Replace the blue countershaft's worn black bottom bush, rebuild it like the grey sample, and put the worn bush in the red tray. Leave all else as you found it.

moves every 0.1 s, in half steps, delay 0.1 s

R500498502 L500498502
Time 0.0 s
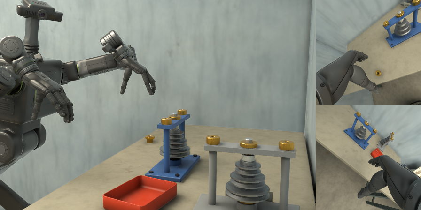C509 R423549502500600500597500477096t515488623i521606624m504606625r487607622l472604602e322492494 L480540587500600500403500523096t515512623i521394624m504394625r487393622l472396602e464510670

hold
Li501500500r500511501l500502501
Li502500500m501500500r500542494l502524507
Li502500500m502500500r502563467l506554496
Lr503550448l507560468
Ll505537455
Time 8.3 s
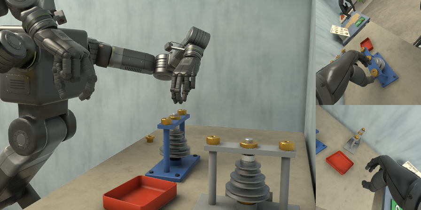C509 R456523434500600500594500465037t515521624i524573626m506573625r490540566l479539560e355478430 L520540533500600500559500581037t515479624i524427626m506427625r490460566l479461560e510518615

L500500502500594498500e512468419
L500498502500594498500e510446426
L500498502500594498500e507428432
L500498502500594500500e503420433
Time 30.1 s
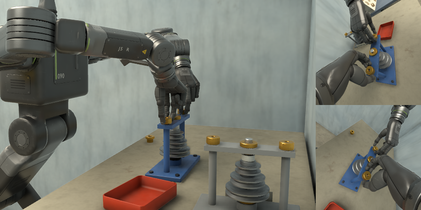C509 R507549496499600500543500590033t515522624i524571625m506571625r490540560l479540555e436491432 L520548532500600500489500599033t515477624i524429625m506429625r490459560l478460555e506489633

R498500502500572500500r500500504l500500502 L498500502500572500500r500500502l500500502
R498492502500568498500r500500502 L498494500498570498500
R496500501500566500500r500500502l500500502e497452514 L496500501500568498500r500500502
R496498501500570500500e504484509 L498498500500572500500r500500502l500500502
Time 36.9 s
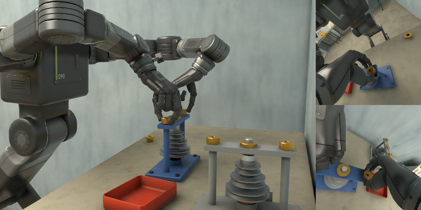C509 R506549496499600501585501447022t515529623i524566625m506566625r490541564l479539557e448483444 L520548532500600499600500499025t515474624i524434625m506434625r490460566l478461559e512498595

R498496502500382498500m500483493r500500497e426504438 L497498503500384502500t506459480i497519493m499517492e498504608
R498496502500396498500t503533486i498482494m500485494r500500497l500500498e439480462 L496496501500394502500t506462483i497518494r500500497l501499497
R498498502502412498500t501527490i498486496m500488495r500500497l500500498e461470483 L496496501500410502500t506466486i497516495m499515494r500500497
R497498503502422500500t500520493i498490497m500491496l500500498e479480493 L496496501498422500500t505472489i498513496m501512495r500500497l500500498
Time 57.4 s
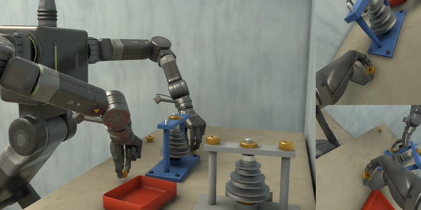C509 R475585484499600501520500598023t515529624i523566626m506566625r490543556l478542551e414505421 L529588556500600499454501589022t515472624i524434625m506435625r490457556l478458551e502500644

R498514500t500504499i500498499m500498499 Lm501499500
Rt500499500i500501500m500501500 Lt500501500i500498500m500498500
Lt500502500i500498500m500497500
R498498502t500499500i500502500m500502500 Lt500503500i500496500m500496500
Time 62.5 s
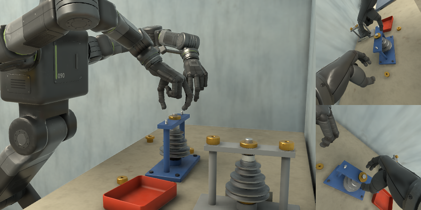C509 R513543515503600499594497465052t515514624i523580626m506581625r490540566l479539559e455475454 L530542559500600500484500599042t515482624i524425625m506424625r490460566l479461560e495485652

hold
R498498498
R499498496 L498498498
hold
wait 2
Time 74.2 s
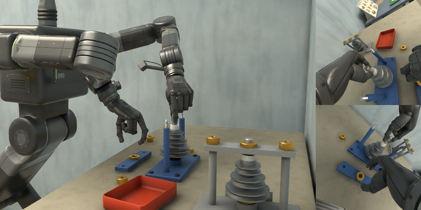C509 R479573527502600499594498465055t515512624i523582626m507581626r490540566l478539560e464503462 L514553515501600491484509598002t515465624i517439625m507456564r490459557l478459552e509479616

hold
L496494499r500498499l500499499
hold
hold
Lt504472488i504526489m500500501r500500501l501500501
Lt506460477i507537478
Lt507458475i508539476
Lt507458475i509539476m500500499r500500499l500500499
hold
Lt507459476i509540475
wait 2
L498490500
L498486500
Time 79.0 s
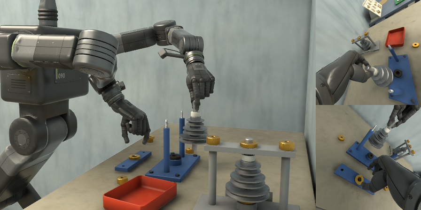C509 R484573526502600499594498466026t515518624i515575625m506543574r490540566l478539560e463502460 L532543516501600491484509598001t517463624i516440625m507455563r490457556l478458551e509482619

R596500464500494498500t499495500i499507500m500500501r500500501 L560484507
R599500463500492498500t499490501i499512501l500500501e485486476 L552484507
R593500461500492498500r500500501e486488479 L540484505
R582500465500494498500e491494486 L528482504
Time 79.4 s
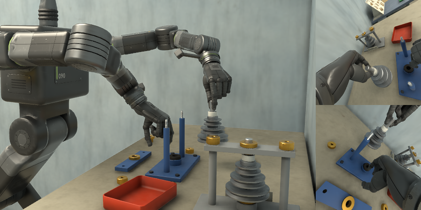C509 R504574519502600499596498471027t515518624i515576625m506543574r490540566l479539560e460499455 L545544518501600491484509598001t517463624i516440625m507455563r490457556l478458551e510487617

R552512477500496498500e497506495 L516482502
R525522489 L508484502
R505518497 L502486500
hold
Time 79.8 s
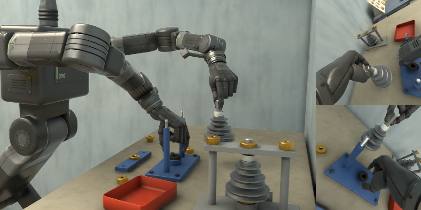C509 R514577514502600499596498473029t515517624i515577625m506543574r490540566l479539560e459500454 L549544519501600491484509598001t517463624i516440625m507455563r490457556l478458551e511489616

hold
hold
R496498499
R496504499
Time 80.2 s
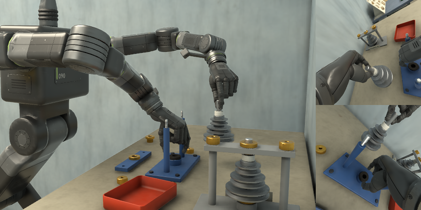C509 R514577514502600499596498473029t515517624i515577625m506543574r490540566l479539560e459500453 L549543518501600491484509598001t517463624i516440625m507455563r490457556l478458551e511489616

R496512499
R496518499
R496520499
R496516499
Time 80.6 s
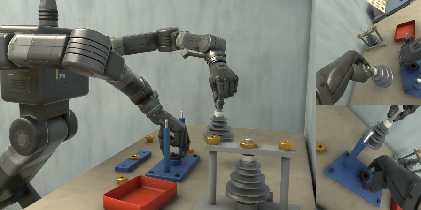C509 R513580514502600499596498473029t515517624i515577625m506543574r490540566l479539560e459502454 L549543518501600491484509598001t517463624i516440625m507455563r490457556l478458551e511489616

hold
hold
hold
Rt500506500i500496500
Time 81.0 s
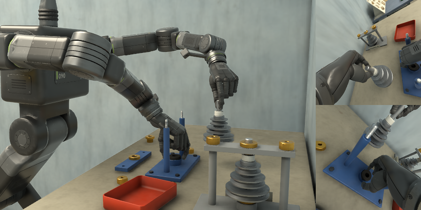C509 R513582514502600499596498473029t515517624i515577625m506543574r490540566l479539560e459504454 L549543518501600491484509598001t517463624i516440625m507455563r490457556l478458551e511489616

hold
Ri500496500
Rt500504500i500496500
R496498499t500504500i500496500
Rt500501500i501500500
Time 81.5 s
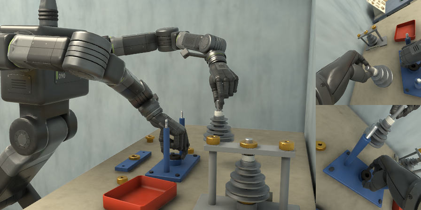C509 R513582514502600499596498473020t515523625i515573625m507543574r490540566l479539560e459504454 L549543518501600491484509598001t517463624i516440625m507455563r490457556l478458551e511489616

Rt501507498i501493499m500500498r500500499l500500499
Rt502515496i502485497m500500497r500500497l500500497
Rt502519495i502481495m500500497l501500497
Rm500500497r500500497
Rt502519495i502481495m500500497r500500497l501501497
Rm500500497
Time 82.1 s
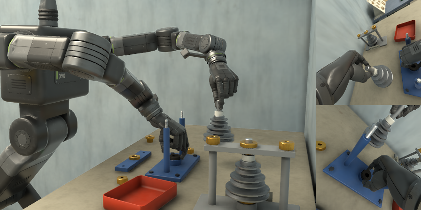C509 R513582514502600499596498473018t515524624i516571625m507543571r490540563l479539557e459504454 L549543518501600491484509598001t517463624i516440625m507455563r490457556l478458551e511489616

Rm500500497r500500497l500500498
Rm500500497r500500497l500500498
hold
Rm500500497r500501497l500501498
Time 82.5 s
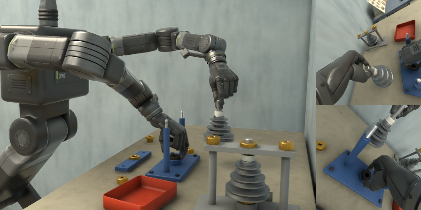C509 R513582514502600499596498473018t515524624i516571625m507543567r490540560l479540554e459504454 L549543518501600491484509598001t517463624i516440625m507455563r490457556l478458551e511489616

hold
hold
Rm500501498r499501499l500501499
R496496499
hold
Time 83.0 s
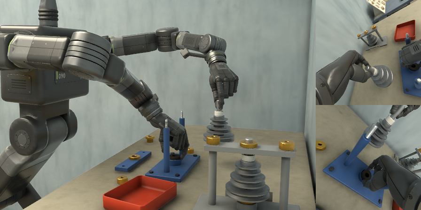C509 R513582514502600499596498473018t515524624i516571625m507544563r490541557l478541551e459504454 L549543518501600491484509598001t517463624i516440625m507455563r490457556l478458551e511489616

R496496501m500501500r500502499
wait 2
Rt504530490i504470490m500500501r500500501
Rt506542481i506459481
Ri506458480
Rt507543480i506458479m500500499r500500499
Rt507542480i506457479
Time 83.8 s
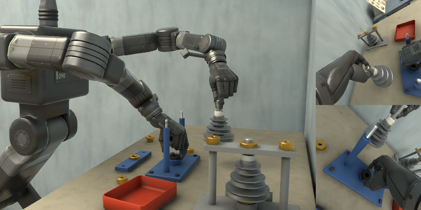C509 R513582514502600499596498473017t514526624i516571625m507545563r490543556l478542551e459504454 L549543518501600491484509598001t517463624i516440625m507455563r490457556l478458551e511489616

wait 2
R496494499
R496492499
R496490499
R496488499
R496486499
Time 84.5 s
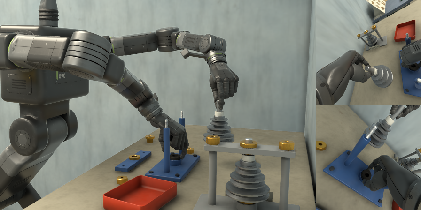C509 R513582514502600499596498473017t515526624i516571625m507545562r490543556l478542551e459503454 L549544518501600491484509598001t517463624i516440625m507455563r490457556l478458551e511489616

R496484501
R496482501
R498484502
hold
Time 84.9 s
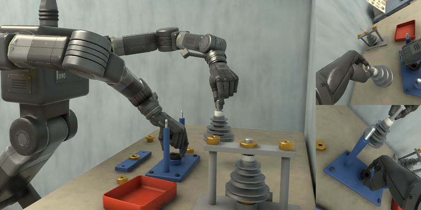C509 R513581514502600499596498473017t516526624i516571625m507545562r490543556l478542551e459503453 L549543518501600491484509598001t517463624i516440625m507455563r490457556l478458551e511489616

hold
hold
R496486499
R496484499
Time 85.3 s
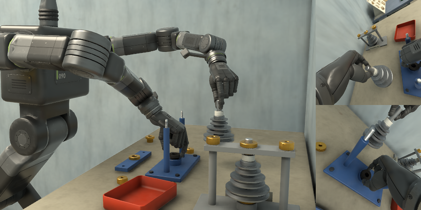C509 R513581514502600499596498473017t516526624i515571625m507545562r490543556l478542551e459503453 L549543518501600491484509598001t517463624i516440625m507455563r490457556l478458551e511489616

R496482499
R496482501
R496484501
R496486499
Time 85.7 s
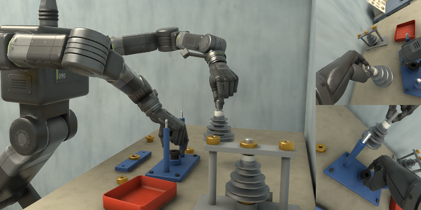C509 R513578514502600499596497473017t517526624i515571625m507545562r490543556l478542551e458502453 L549543518501600491484509598001t517463624i516440625m507455563r490457556l478458551e511489616

R496486499e500488500
R498484500e500486500
R496488501
R496492501t503541481
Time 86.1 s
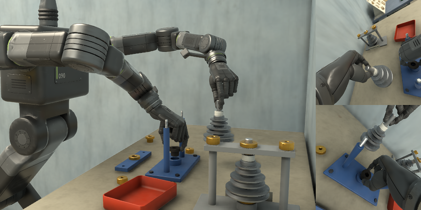C509 R513576514502600499596498473017t517526624i515571625m507545562r490543556l478542551e458499453 L549543518501600491484509598001t517463624i516440625m507455563r490457556l478458551e511489616

hold
hold
hold
R478496505
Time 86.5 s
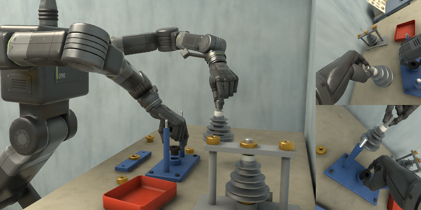C509 R513575514502600499596498473017t517526624i515571625m507545562r490543556l478542551e458499453 L549543518501600491484509598001t517463624i516440625m507455563r490457556l478458551e511489616

R458494513
R428492513e494496490
R407492504e487498483
R401492476500502500500e471498463
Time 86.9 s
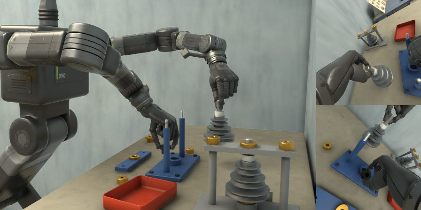C509 R504575516502600499596498473017t517526624i515571625m507545562r490543556l478542551e458499452 L549543518501600491484509598001t517463624i516440625m507455563r490457556l478458551e511489616

R405492448e451496442
R423492421500502500500e431490425
R439492406t502541481e414482419
R460492397
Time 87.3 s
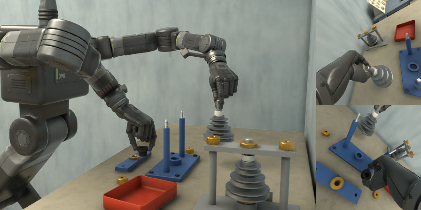C509 R487574505503600500596497472017t517526624i515571625m507545562r490543556l478542551e449498442 L549543518501600491484509598001t517463624i516440625m507455563r490457556l478458551e511489616

R477488390
R492488390
R504490388e392482451
R512494390e400488461
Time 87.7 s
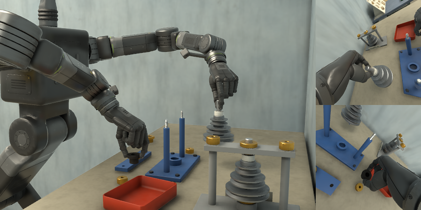C509 R483572484502600500596498472017t514526624i515571625m507545562r490543556l478542551e427495426 L548543518501600491484509598001t517463624i516440625m507455563r490457556l478458551e511489616

R516498391500498500500e406508471
R518504393
R521504398
R516504418
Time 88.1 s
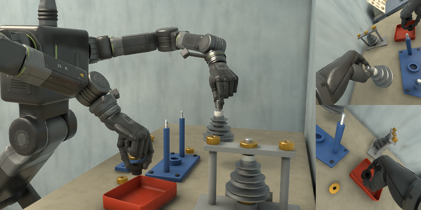C509 R487573461502600500596498473017t514527624i515571625m507545562r490543556l478542551e408495420 L549543518501600491484509598001t517463624i516440625m507455563r490457556l478458551e511489616

R511500443
R506498473
R502496490
hold
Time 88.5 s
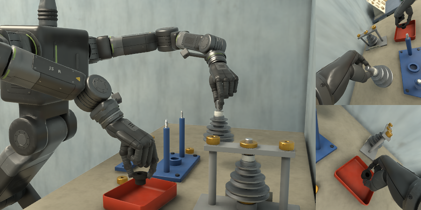C509 R489574451502600500596498473017t514527624i515571625m507545562r490543556l478542551e402495419 L549543518501600491484509598001t517463624i516440625m507455563r490457556l478458551e511489616

R497496503
hold
hold
hold
R499496506
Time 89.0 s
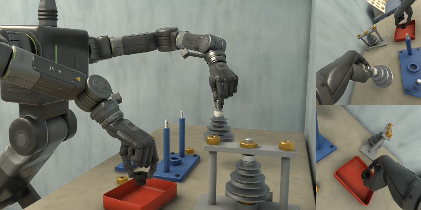C509 R489574451502600500596498473017t514527624i515571625m507545562r490543556l478542551e402495419 L548543518501600491484509598001t517463624i516440625m507455563r490457556l478458551e511489616

Rt506541481
hold
hold
R497512503
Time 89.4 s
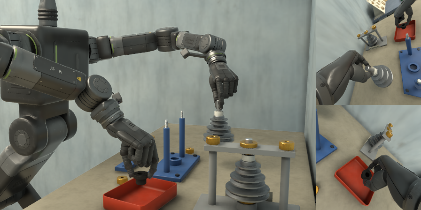C509 R489574451502600500596498473017t514527624i515571625m507545562r490543556l478542551e402495419 L549543518501600491484509598001t517463624i516440625m507455563r490457556l478458551e511489616

R497530503
R497544503
R498542502
R498532502e514508501
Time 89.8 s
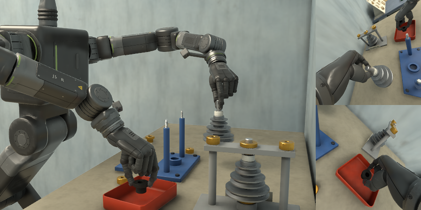C509 R489581452502600500596498473017t514527624i515571625m507545562r490543556l478542551e404498419 L549543518501600491484509598001t517463624i516440625m507455563r490457556l478458551e511489616

R498518502t504532488i505465487
R498506502t501511497i501487497
R498500502t499500500i500501500
Rt499499500i501502500
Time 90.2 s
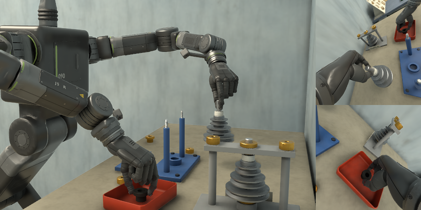C509 R489585451502600500596498473018t515525624i515571625m507545562r490543556l478542551e406500419 L549543518501600491484509598001t517463624i516440625m507455563r490457556l478458551e511489616

Rt500499500i501502500
Rt500499500i500502500
Rt500494499i500505500m500499502r500499501l500499501
Rt501489500i500508500m500499506r500499502l501498503
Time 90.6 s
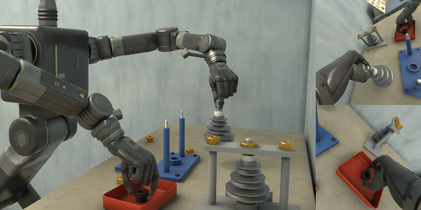C509 R490585451502600500596498473024t514522624i515576625m507545563r490543556l478541551e406500419 L549543518501600491484509598001t517463624i516440625m507455563r490457556l478458551e511489616

Rt501492500i500506500r500498506l501498505
Ri500501500m500500506r500499504
Ri500498500m500500506r500497504
R500498502r500498503l500500502
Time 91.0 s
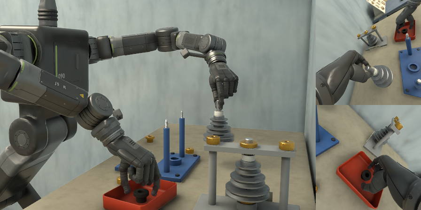C509 R489585451502600500596498473033t515514624i515581625m507544570r490541561l479539556e406500419 L549543518501600491484509598001t517463624i516440625m507455563r490457556l478458551e511489616

Rm500500503r500499503
R500496502l500500502
R498492502
R498478502r500501501l500500502e492498498
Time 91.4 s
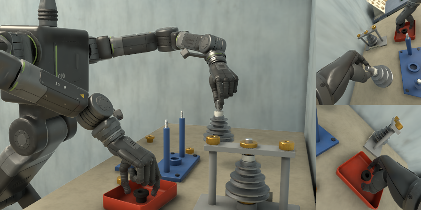C509 R490585451502600500596498473033t515514624i515579625m507544574r490539564l478539558e406500419 L549543518501600491484509598001t517463624i516440625m507455563r490457556l478458551e511489616

R498464502r500501501e484498497
R498456502r500501501e482494496
R498456502
R497468503
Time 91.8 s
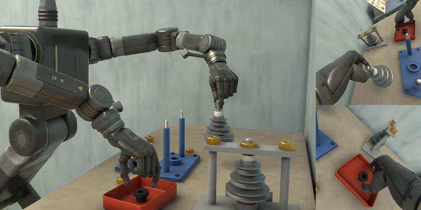C509 R490579451502600500596498473033t515514624i515579625m507544574r490540566l478539559e403499419 L548543518501600491484509598001t517463624i516440625m507455563r490457556l478458551e511489616

R497486503
hold
hold
hold
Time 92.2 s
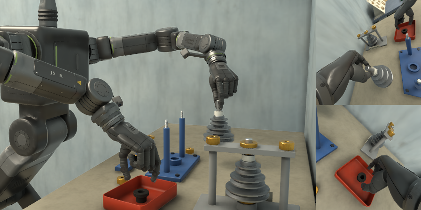C509 R490576451502600500596498473033t515514624i515579625m507544574r490540566l478539560e402498419 L549543518501600491484509598001t517463624i516440625m507455563r490457556l478458551e511489616

hold
Rt500498501i500504501m499500505
Rt500490501i503513501m499503522
Rt500481500i505517500m498525542
Rt500478498i506521498m500549542
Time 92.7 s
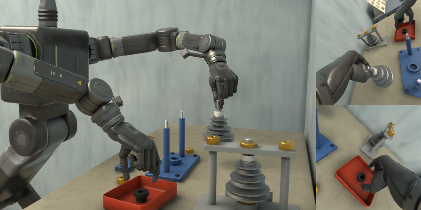C509 R490576451502600500596498473039t515510625i516585626m506543582r490540566l478539560e402498419 L548543518501600491484509598001t517463624i516440625m507455563r490457556l478458551e511489616

Rt500484498i506514498m500549527
Rm502535507
Rm501520501
hold
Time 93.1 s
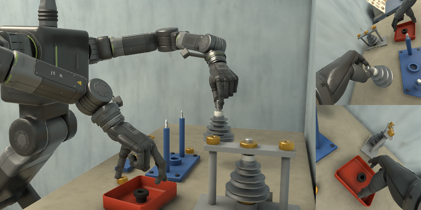C509 R490576451502600500596498473096t515488623i523605624m505596626r490540566l478539560e402498419 L549543518501600491484509598001t517463624i516440625m507455563r490457556l478458551e511489616

R497496505500498500500t500502501i500495501m500495500
R493496521500496500500t500508502i500490501m500489500
R488494543500492500500t500511502i500486501m500489500
R480494571500488500500t500513501i500489500m500489500
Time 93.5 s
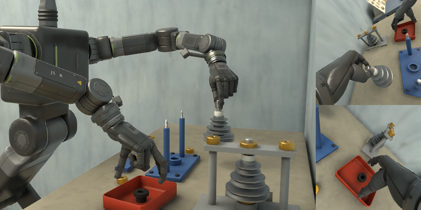C509 R489576453502600500597498474094t515490624i524600626m506598625r490540566l478539560e403498419 L548543518501600491484509598001t517463624i516440625m507455563r490457556l478458551e511489616

R473494594498484500500i500489500m500488500
R471494610500482500500i500490500m500488500e545504508
R472494615500480500500t500504499i500490500m500494500e559502513
R474494615500480500500t500508499i500496500m500495500e571504520
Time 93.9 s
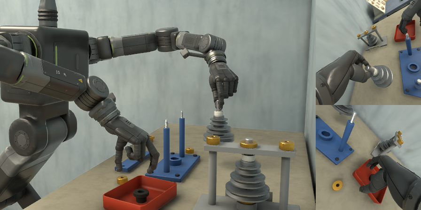C509 R485575469502600500599498484066t515504625i524584626m506584626r490540566l478539560e408499420 L548543518501600491484509598001t517463624i516440625m507455563r490457556l478458551e511489616

R476496616500480500500t500509500i500497500m500496500e580510526
R483496615500480500500t500505500i500499500m500499500e587512532
R489496614500480500500t501509499i499493499m500493498r500500499l501500499e595516544
R495496616500480500500t500501500i500499500m501499500r500500501l501500500e599512551
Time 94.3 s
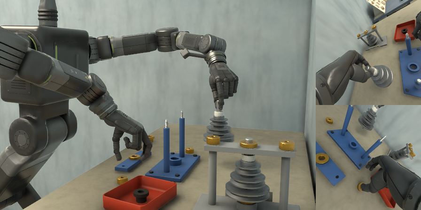C509 R481575492502600500600498497052t515512625i524579626m506579626r490540566l478539560e423501425 L549544518501600491484509598001t517463624i516440625m507455563r490457556l478458551e511489616

R499498616500480500500t500504500i500498500m500498500r500500501e601512561
R503498615500480500500t499500500i500503500m500502501e597514571
R505500616500480500500t500501500e591516578
R509498615502480498500e582514584
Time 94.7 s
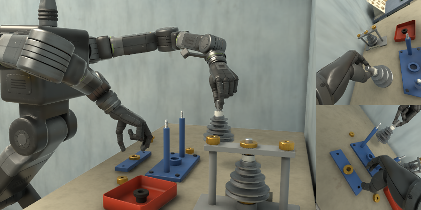C509 R481575515502600500599498511045t515516625i523576625m506576625r490540566l479539559e444504437 L549543518501600491484509598001t517463624i516440625m507455563r490457556l478458551e511489616

R510498613502480498500m500501500e573510586
R510498613500480500500
R510500611500480500500
R512498613500480498500e550512589
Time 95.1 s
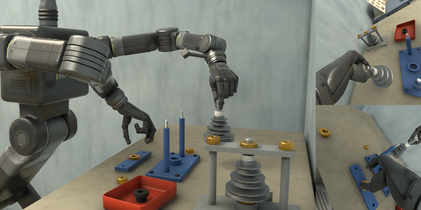C509 R484575538502600501597498525047t515516624i523578625m506578625r490540566l479539560e459506455 L549543518501600491484509598001t517463624i516440625m507455563r490457556l478458551e511489616

R514500614502480498500e543510594
R512500611500480498500e536506594
R512500613500480500500e527526590
R512500611500480500500e515558581
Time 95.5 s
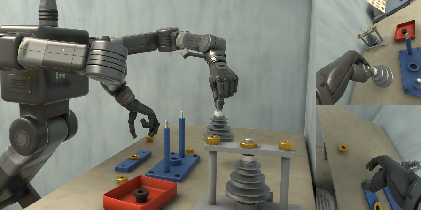C509 R487576560502600501592498538047t515516624i523578625m506578625r490540566l479539560e468508474 L549543519501600491484509598001t517463624i516440625m507455563r490457556l478458551e511489616

R514500612502480498500e501582578
R513500607502482498500e492588580
R512502603502482498500e484584582
R507510577500486498500e481574566
